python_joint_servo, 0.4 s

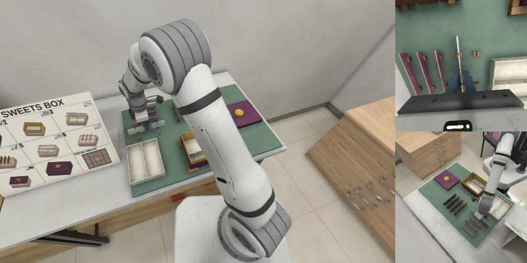R joints -41 37 98 0 45 113, 487 366 42, 0 1 -100, -95 -31 -1, 15. Torso joints 449. Camera -3 148 651, 59 -2 -80, -3 -100 0
arm.servo_j([-0.708, 0.641, 1.703, 0.003, 0.790, 1.965])
arm.gripper.move(0.015)
torso.move(0.449)

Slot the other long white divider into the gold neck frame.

arm.servo_j([-0.708, 0.647, 1.704, 0.007, 0.786, 1.962])
